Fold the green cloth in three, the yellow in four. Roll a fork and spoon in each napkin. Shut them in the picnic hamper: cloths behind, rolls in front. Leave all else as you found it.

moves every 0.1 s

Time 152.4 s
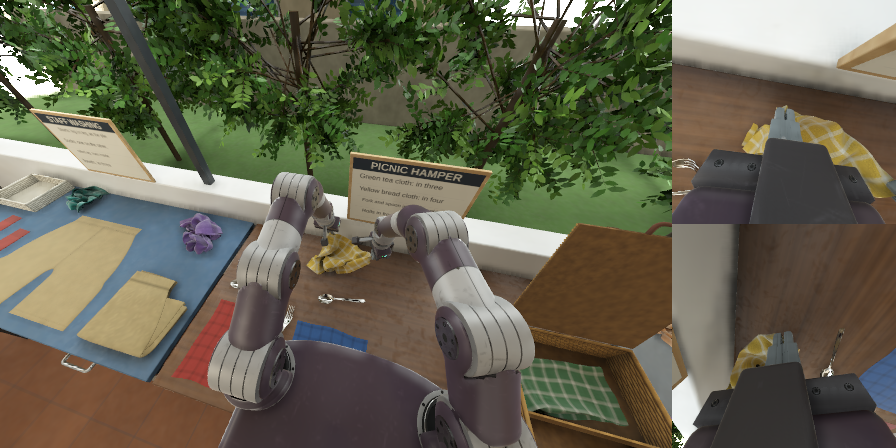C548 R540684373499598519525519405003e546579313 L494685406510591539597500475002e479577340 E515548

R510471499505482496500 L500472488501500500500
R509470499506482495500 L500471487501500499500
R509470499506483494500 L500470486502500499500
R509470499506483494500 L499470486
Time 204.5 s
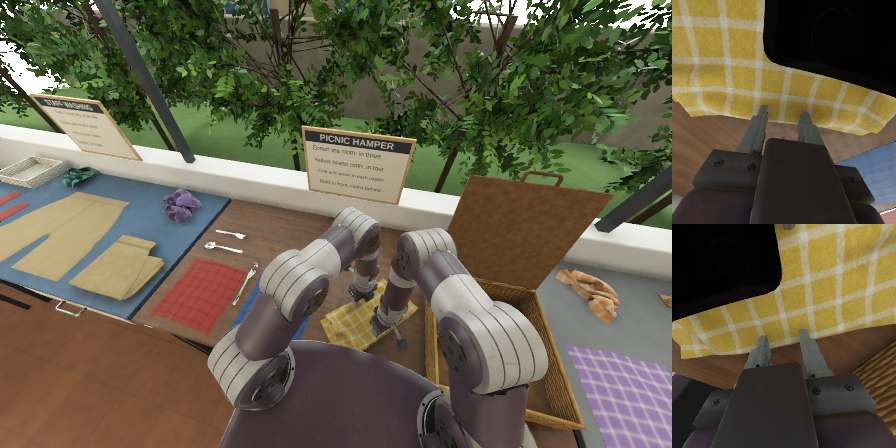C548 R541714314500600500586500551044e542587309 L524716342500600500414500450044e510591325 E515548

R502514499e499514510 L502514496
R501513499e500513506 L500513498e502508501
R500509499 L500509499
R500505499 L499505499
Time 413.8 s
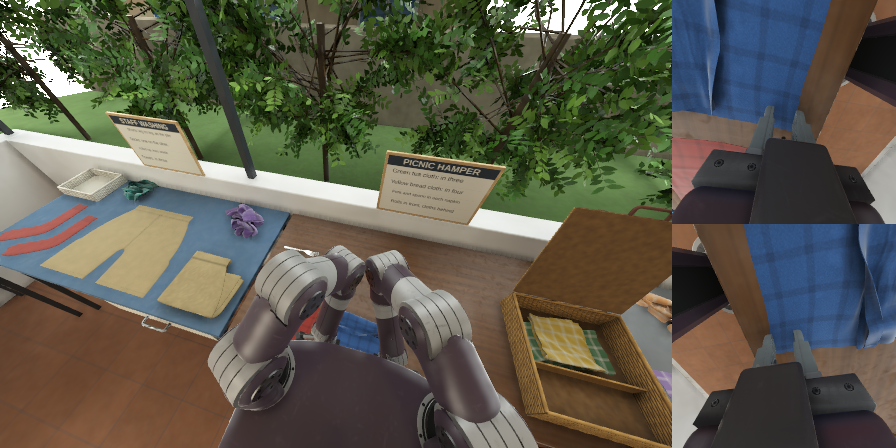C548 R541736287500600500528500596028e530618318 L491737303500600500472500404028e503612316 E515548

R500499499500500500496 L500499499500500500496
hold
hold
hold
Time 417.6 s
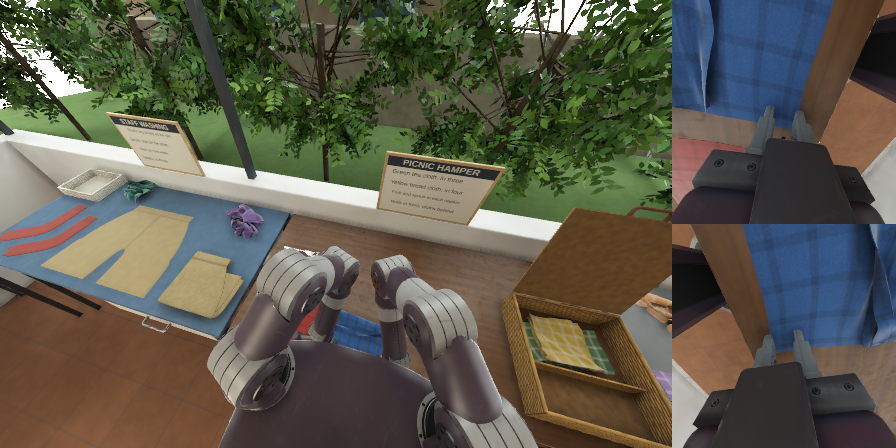C548 R543739286500600500528500596028e534621316 L489740304500600500472500404028e501615318 E515548

L500504499
L500503499
R500500500 L500500500
hold
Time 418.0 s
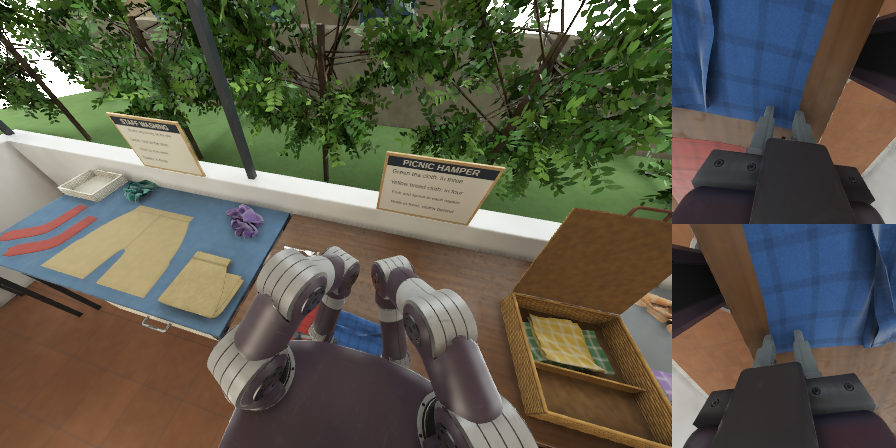C548 R543739287500600500528500596028e534621317 L489740304500600500472500404028e501615318 E515548

L500500500
hold
L500500499
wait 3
R500500499 L500501500
R500501499 L500502500
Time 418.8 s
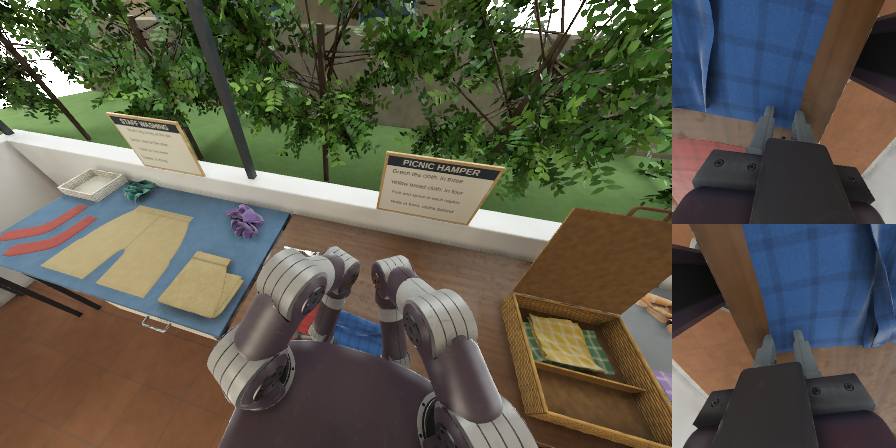C548 R543739286500600500528500596028e534621316 L489740304500600500472500404028e501615318 E515548

hold
hold
hold
R500502499500499500495 L500502499500500500495
R500502499500499500496
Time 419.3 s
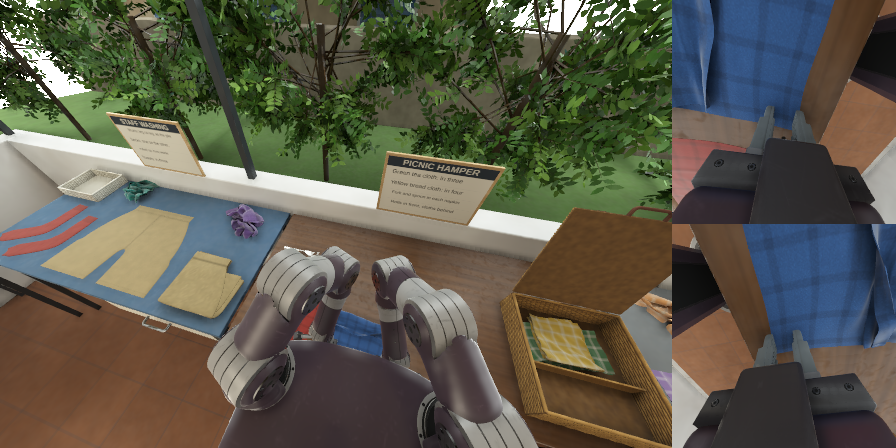C548 R543739286500600500528500596023e535621317 L489740304500600500472500404024e501615318 E515548

hold
hold
R500502499501500500496 L500502500500500500497
hold
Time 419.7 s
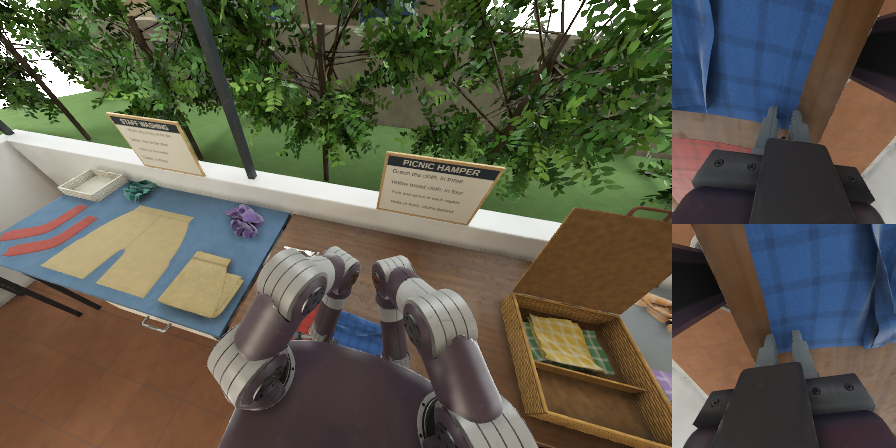C548 R543739286500600500528500596021e535621317 L489740304500600500472500404020e501615318 E515548

hold
R500500500500500500500 L500499500
hold
hold
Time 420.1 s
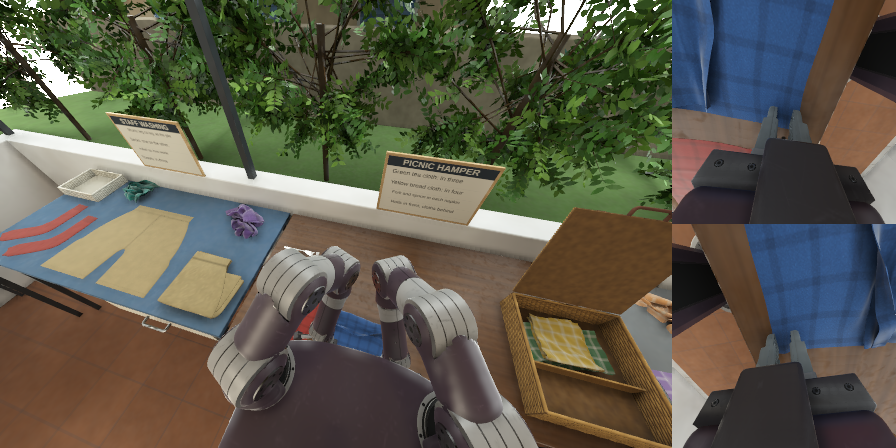C548 R543739286500600500528500596020e535621316 L489740304500600500472500404020e501615318 E515548

R500500499
hold
R500500499500500500496 L500500499500500500496
hold
R500501500500500500496 L500501499500500500493
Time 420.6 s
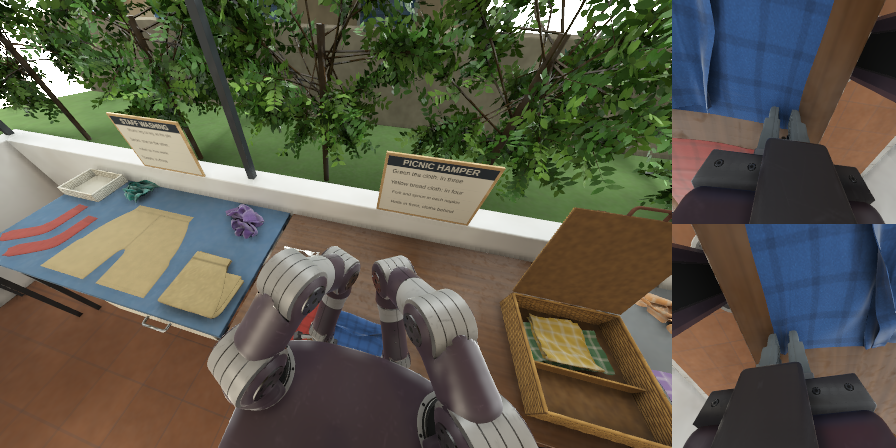C548 R543739286500600500528500596016e535621316 L489740304500600500472499404016e501615318 E515548

hold
hold
hold
R500501499500500500494 L500501499500500500494
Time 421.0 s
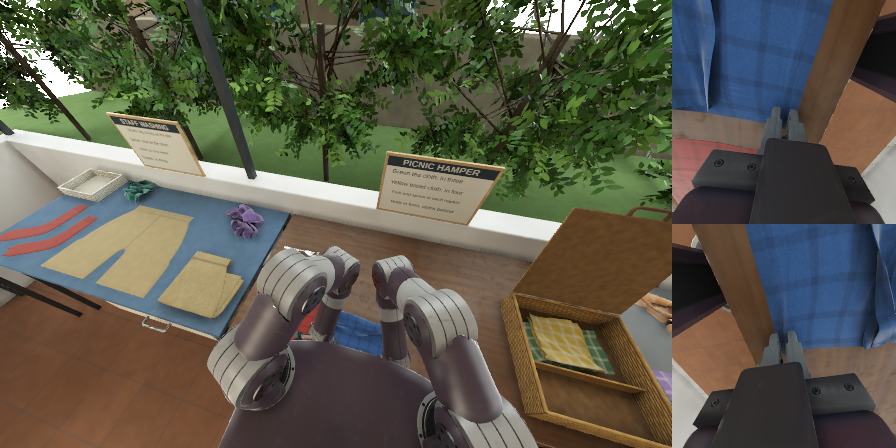C548 R543739286500600500528500596012e535621317 L489740304500600500472500404011e501615318 E515548

R500501499500500500494 L500501499500500500494
R500501499500500500495
hold
hold
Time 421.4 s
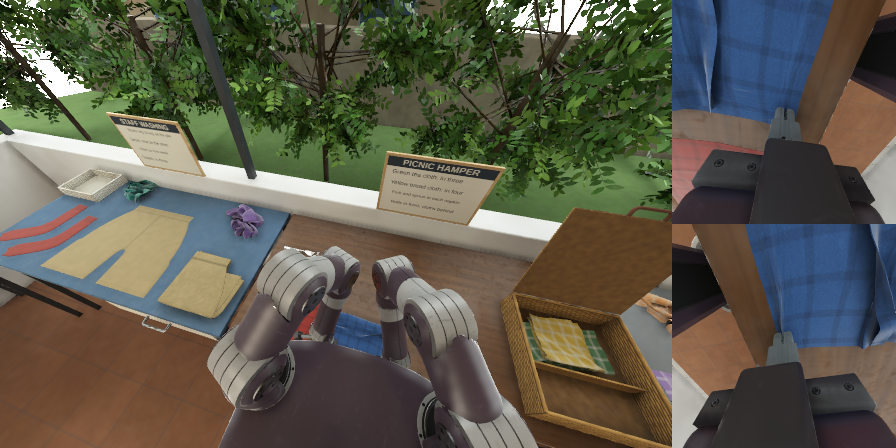C548 R543739286500600500528500596002e535621317 L489740304500600500472500404002e501615318 E515548

hold
hold
hold
hold
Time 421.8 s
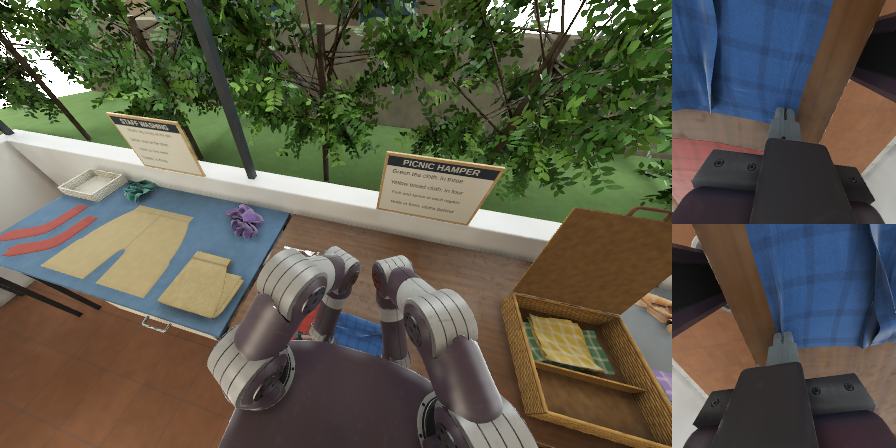C548 R543739286500600500528500596002e535621317 L489740304500600500472500404002e501615318 E515548

hold
hold
hold
hold
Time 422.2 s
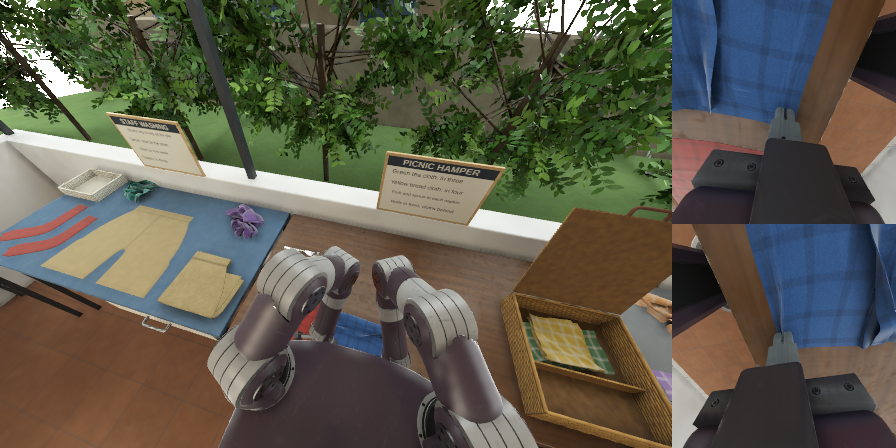C548 R543739286500600500528500596002e535621317 L489740304500600500472499404002e501615318 E515548

hold
hold
hold
hold
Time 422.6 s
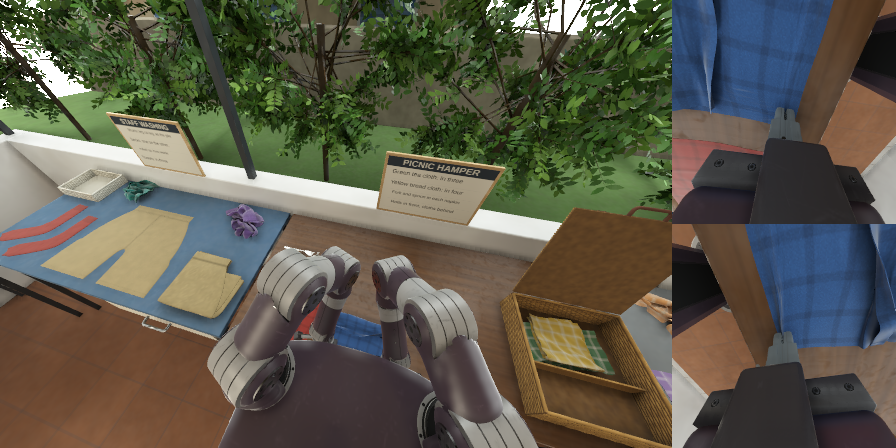C548 R543739286500600500528500596002e535621317 L489740304500600500472499404002e501615318 E515548

hold
hold
hold
hold
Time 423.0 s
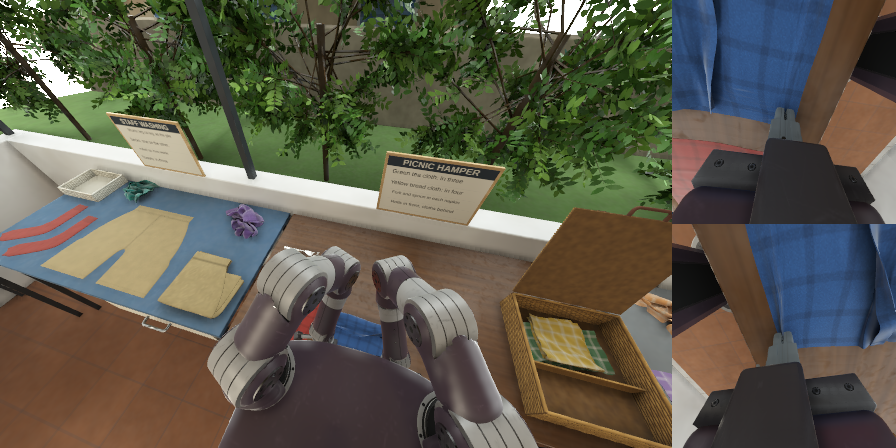C548 R543739286500600500528500596002e535621317 L489740304500600500472499404002e501615318 E515548

hold
hold
hold
hold
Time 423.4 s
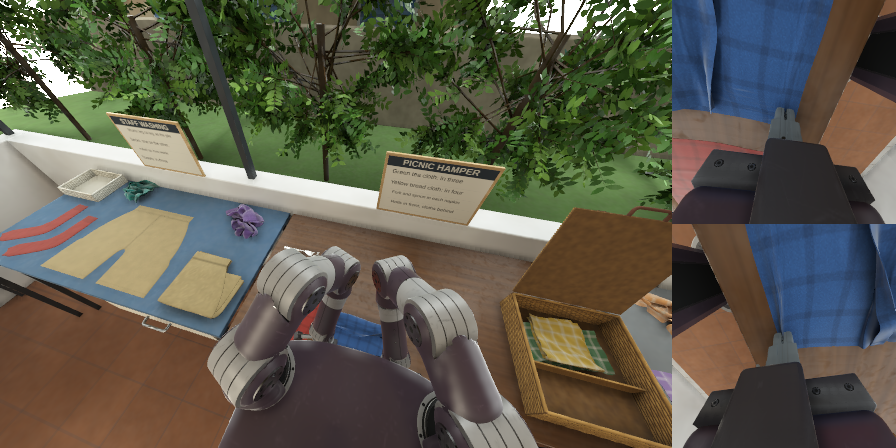C548 R543739286500600500528500596002e535621317 L489740304500600500472499404002e501615318 E515548

hold
hold
hold
hold
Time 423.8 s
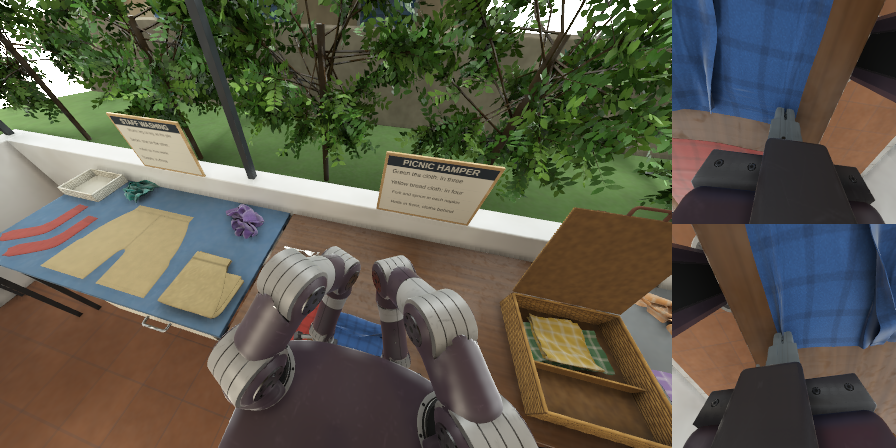C548 R543739286500600500528500596002e535621317 L489740304500600500472499404002e501615318 E515548

hold
hold
hold
hold
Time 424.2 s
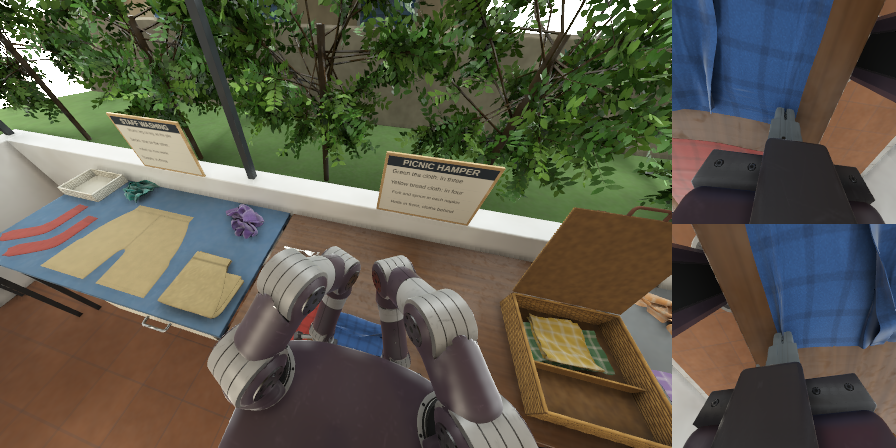C548 R543739286500600500528500596002e535621317 L489740304500600500472499404002e501615318 E515548

hold
hold
hold
hold
